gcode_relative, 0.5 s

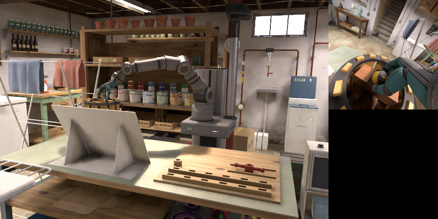R 470 -455 253, 36 -4 -93, -12 -99 0, 36, tips 13 14 104, 18 63 105, 4 62 105. Base. Camera 1755 427 461, -91 -37 -17, -38 93 1

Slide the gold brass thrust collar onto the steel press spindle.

G91 G1 X0.0 Y-0.1 Z-0.9 A0.0 B0.0 C0.0 S44.4
M100 (thumb) -0.4 -12.0 0.7
M100 (index) 0.6 11.5 0.8
M100 (middle) 0.1 7.4 0.2
